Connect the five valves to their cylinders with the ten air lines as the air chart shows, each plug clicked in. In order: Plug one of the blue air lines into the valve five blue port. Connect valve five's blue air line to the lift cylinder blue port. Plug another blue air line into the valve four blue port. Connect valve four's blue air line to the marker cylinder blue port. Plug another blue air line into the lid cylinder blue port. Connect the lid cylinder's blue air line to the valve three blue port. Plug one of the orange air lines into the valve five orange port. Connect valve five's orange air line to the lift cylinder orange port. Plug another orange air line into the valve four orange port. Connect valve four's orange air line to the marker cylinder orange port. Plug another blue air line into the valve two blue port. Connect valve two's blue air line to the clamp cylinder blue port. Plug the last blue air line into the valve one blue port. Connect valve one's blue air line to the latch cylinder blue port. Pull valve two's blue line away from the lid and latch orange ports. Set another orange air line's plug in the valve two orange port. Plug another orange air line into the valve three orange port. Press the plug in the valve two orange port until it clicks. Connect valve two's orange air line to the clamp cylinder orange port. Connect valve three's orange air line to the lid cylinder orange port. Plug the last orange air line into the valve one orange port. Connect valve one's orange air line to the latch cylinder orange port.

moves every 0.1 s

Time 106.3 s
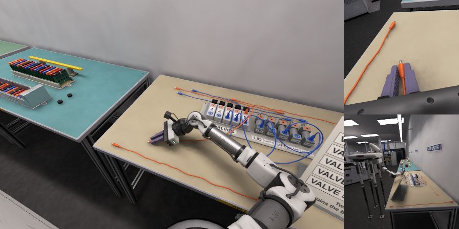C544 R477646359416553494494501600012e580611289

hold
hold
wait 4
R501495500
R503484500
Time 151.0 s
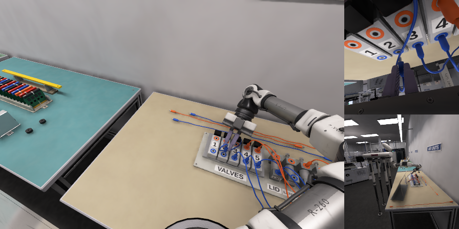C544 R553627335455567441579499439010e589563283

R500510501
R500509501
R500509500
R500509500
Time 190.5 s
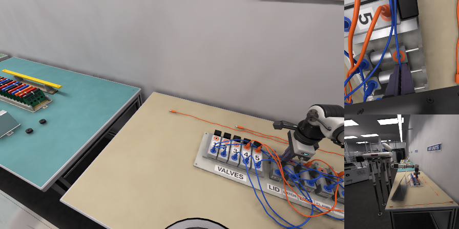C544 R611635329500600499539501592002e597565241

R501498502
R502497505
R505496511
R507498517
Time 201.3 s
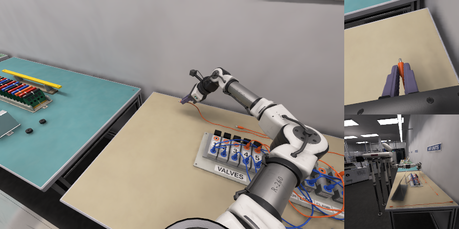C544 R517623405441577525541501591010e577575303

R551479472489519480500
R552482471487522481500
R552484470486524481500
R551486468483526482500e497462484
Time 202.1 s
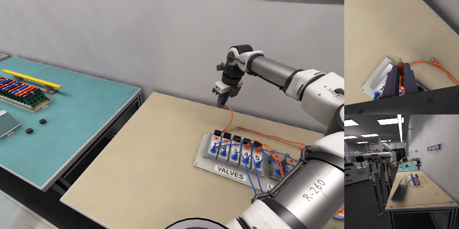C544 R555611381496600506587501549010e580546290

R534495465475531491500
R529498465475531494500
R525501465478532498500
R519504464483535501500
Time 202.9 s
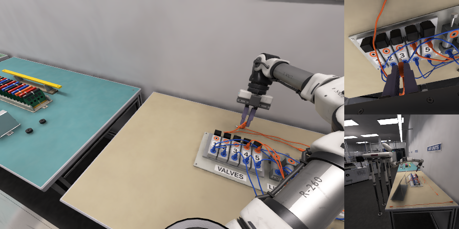C544 R573614352478587456589500454010e581548289

R491531483485520509500
R493531491490510506500
R497524497495503504500
R499512500
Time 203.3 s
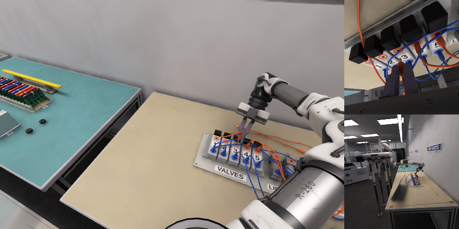C544 R570624347461577449579499438010e584558290

R500503500
hold
hold
hold
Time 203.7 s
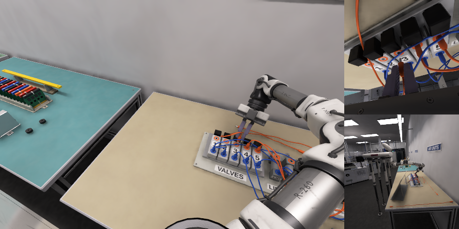C544 R570626347461576449579499439010e584558290

hold
hold
hold
hold
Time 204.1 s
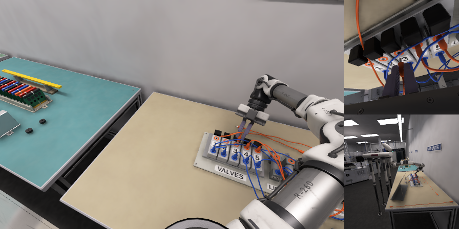C544 R570626347461576449579499439010e584558290

R500504503
R499507505
R499508504
R500507502
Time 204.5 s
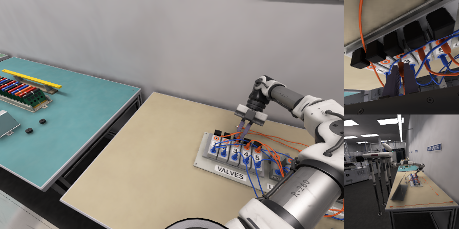C544 R570628348461576448579499439010e583560292

R500505501
R500503500
hold
R499500497
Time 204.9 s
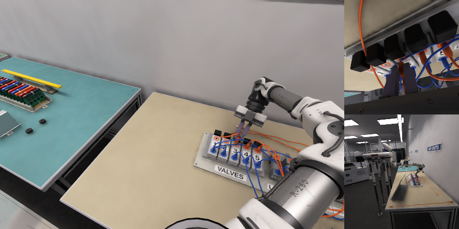C544 R570629349461576449579499439010e583561292

R497500493
R495500489
R494500485
R493500483e505488485
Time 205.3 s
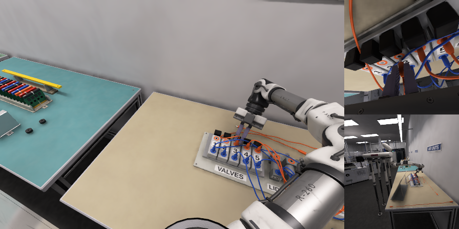C544 R568630345461576449579499439010e585559288

R494500484e504488486
R494499486e504493489
hold
R500500499
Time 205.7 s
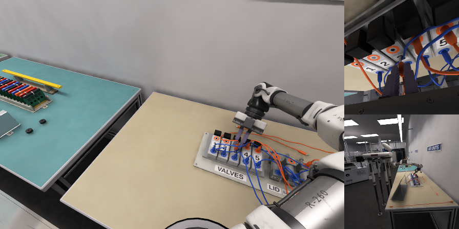C544 R566630339461576449579499439010e587556284

R505499508
R508498515
R508497518
R507498515
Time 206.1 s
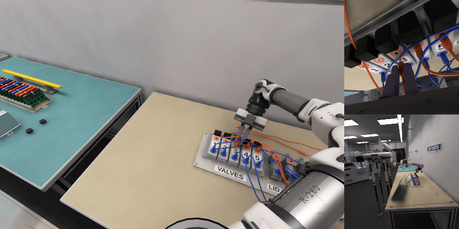C544 R568629343461576449579499439010e585558288

R505499510
R503500506
hold
R500500501
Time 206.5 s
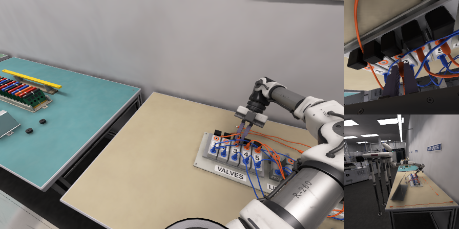C544 R570629347461576449579499439010e584559291

hold
hold
hold
R497502501
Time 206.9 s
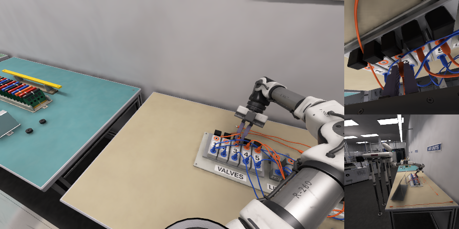C544 R570628347461576449579499439010e584559291

R495503502
R495503502
R496502500
R497501497
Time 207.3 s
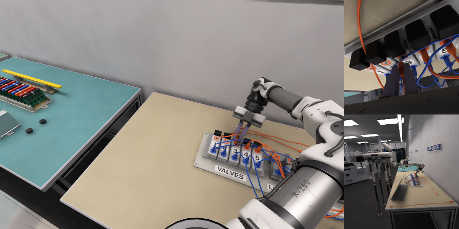C544 R568630348461576449579499439010e584560291

R497500493
R496500489
R494500486
R493500485
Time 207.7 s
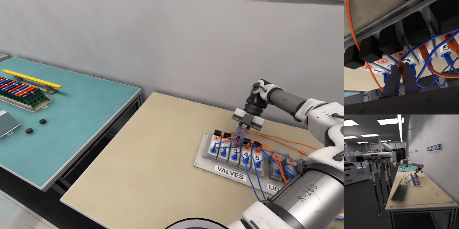C544 R566630344461576449579499439010e585558288

R494499486
R496500490
R497500493
hold
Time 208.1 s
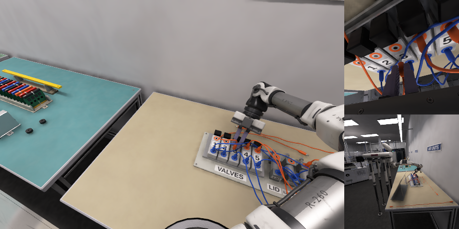C544 R564629340461576449579500439010e587556284

hold
hold
hold
hold
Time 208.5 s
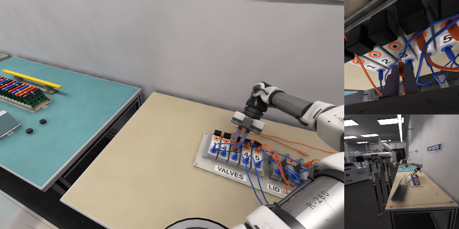C544 R564629339460576449579500439010e587556284

hold
R502503502
R503502504
R504503506
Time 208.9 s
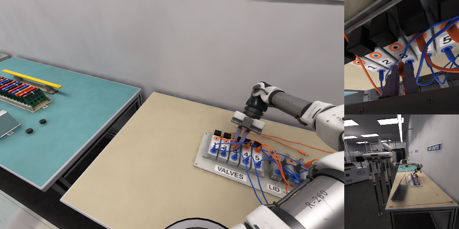C544 R565629340461576449579499439010e587556284

R503501506
R503500507
R502500506
R502500506
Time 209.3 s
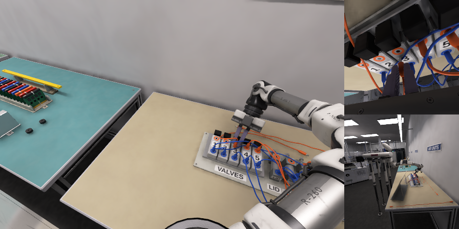C544 R566630343461576449579499439010e586558287

R502500505
R502500504
R502500504
R502500504
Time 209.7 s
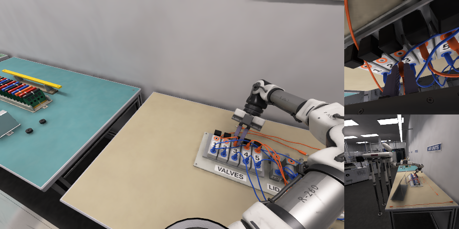C544 R567630344461576449579499439010e585558288

R502500504
R503500504
R504500504
R505499504
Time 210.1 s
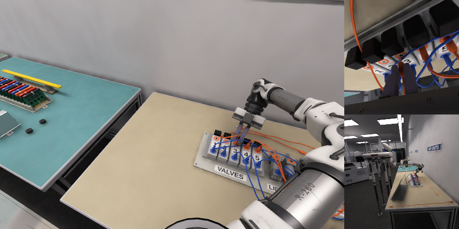C544 R568630346461576449579499439010e585559290

R506498503
R505498503
R504499502
hold
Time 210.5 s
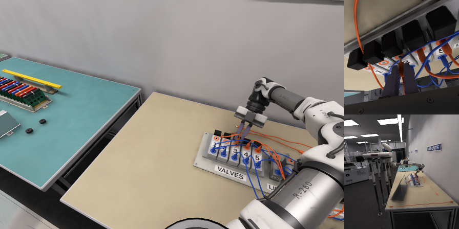C544 R570629347461576449579499439010e584560291

hold
hold
R492497496
R483495491
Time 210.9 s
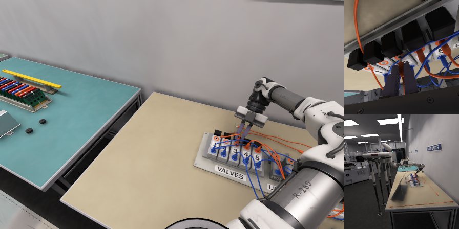C544 R569629347461576449579499439010e584559290

R475495487
R473498487
R475502490500500500500
R481504493
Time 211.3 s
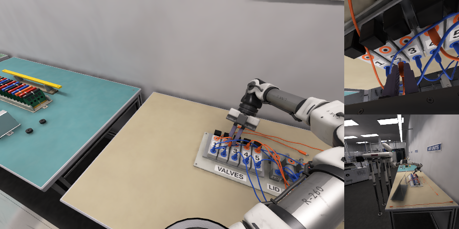C544 R559628342461577449579499439010e585556286

R489504497
R495504499
R499504501
R501503502
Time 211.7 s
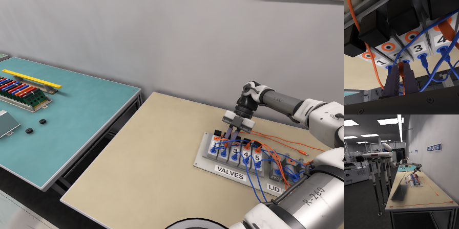C544 R556630341461577449579499439010e586556286

R502501505
R503500507
R504500510
R505500512
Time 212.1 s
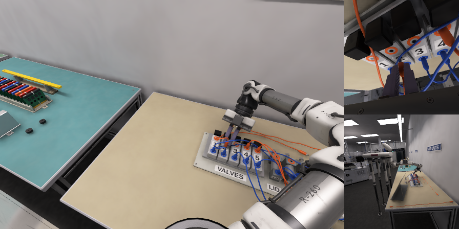C544 R557630344461577449579499439010e585557288

R505500513
R505500512
R505500511
R505500510
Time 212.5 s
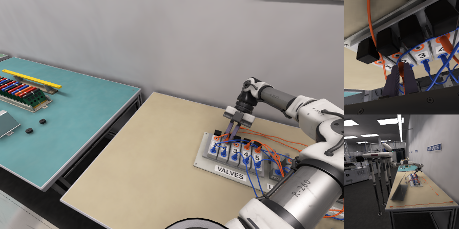C544 R559630349461576449579499439010e583559292

R503501508
R502501505
R501500502
hold
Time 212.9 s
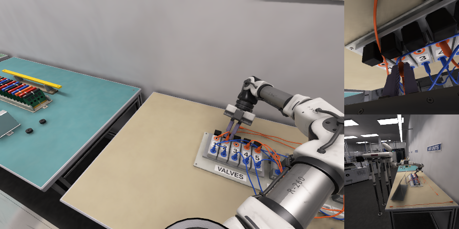C544 R560630351461576448579499439010e582560294

R500500501
hold
hold
hold
R500501500
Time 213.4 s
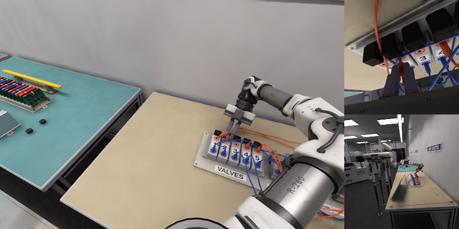C544 R560630351461576449579499439010e582560294

R500503500
R500505500
R500506500
hold
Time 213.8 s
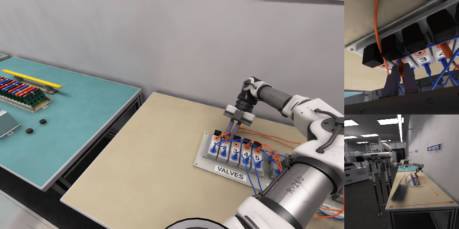C544 R560631351461576449579499439010e582561295

hold
hold
R499501500500500499511
R499500500
hold
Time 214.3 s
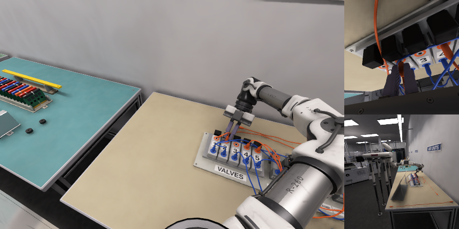C544 R560631351461576448579498439013e582561295

R500500500
hold
R501497501501500500500e499495500
R503489504502500499500
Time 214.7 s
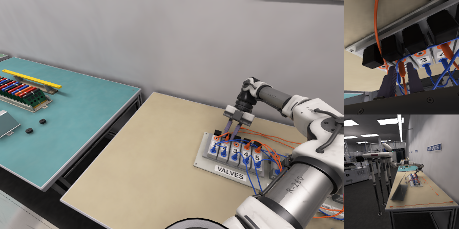C544 R560631351461577449579499439021e582560294

R508477509504498497500
R517465515508490495500
R526458519511480494500
R536464520513471493500
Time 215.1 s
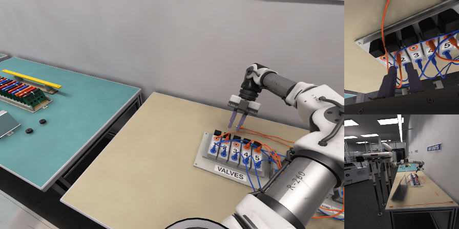C544 R566619356473584452586500450021e579553296

R543475519515465494500
R546490518516462496500
R545501516517462498500
R541510515518462500500
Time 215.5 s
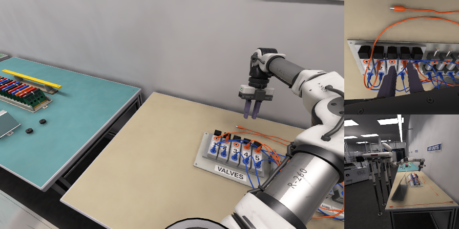C544 R582612363496593462600500490021e578549295

R536514514520463502500e517500473
R530518514521464505500
R523519513522465508500
R516521513522466512500
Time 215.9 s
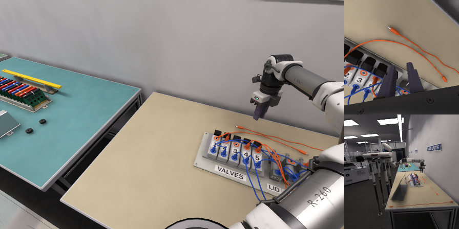C544 R596619369503600493589501546021e585552284

R509521514522467516500
R502520514521469519500
R496518514520471522500
R489517513519474526500
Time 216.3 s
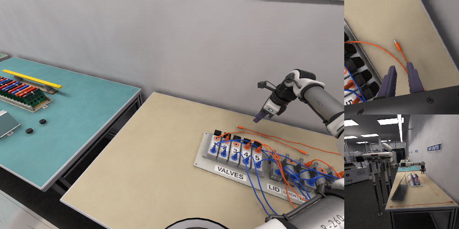C544 R597627375475595517561501580021e592568276

R485516513518477529500
R481515512518485532500
R480513510517493533500
R486511505513498528500
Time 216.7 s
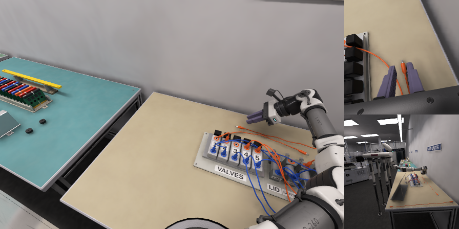C544 R590633379434569529541501591021e591589281

R492508503509499520500
R497504501505500510500
hold
R500500500500500501500
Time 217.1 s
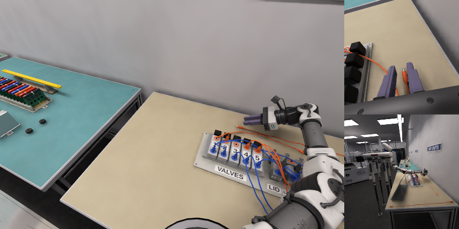C544 R588635380422553534540500592021e588597282

hold
hold
R500500500
R497504501500499499500
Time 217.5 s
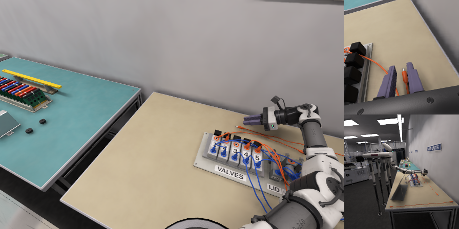C544 R588635380422553533540501592021e588597283

R493513503500498499500
R493522503
R499527501499499500500
R503523499
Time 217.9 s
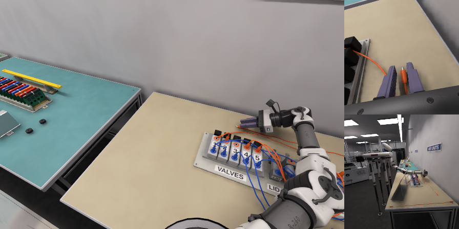C544 R587642381422554532538501593021e586600286

R502515499500499500500
R501507499
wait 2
R500501500500500500479
hold
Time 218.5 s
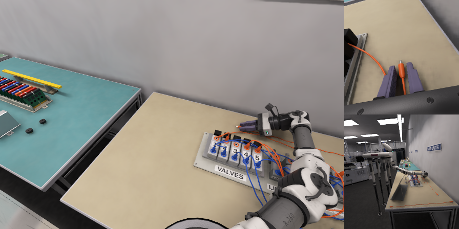C544 R587646381421553531537501593021e585601287

hold
hold
hold
hold
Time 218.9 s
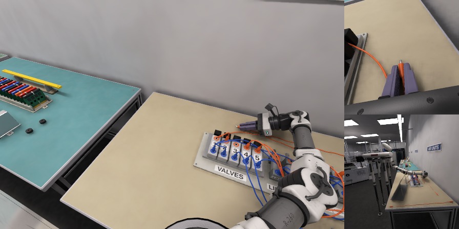C544 R587646381421553531537501593010e585601288

hold
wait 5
R500495500499500499500
R500486500498500497500
R501472501497500493500
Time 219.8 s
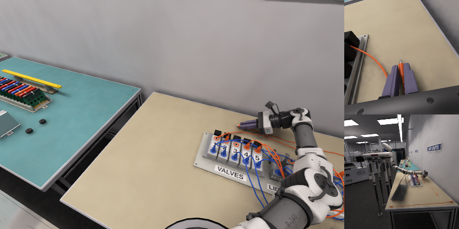C544 R587643381423556530537502593010e586600286

R501462500496500489500
R502457499494500484500
R504458497493500481500
R505461496491502478500
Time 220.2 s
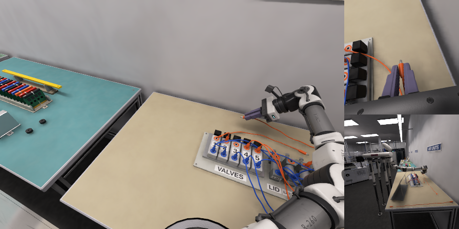C544 R588626380438574525538501593010e590586282

R505466493489505476500e505448491
R504471491487511475500
R503476487486518475500
R500482484485523476500
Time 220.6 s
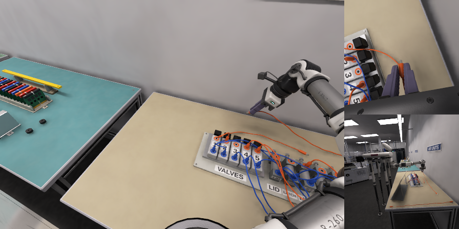C544 R590615376471594517555501584010e591566278

R497487482484526478500
R494490481483528481500
R491493479483530484500e487470508
R488496477482532487500e488481511
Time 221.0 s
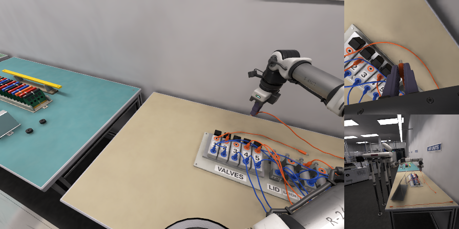C544 R588611369498600502580500560010e587549277

R484499475482533490500e492495514
R481501475482533493500e494502515
R480504474482533495500
R479507474483534498500
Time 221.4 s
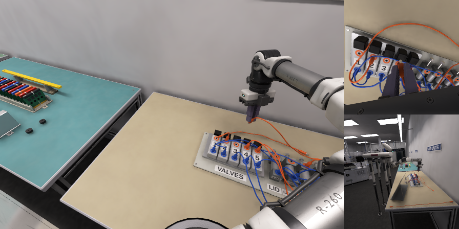C544 R580612358504596474599499513010e584548282

R477510475484535500500
R477517477484534502500
R479524480483533503500e500512509
R485529485485525504500e500515510
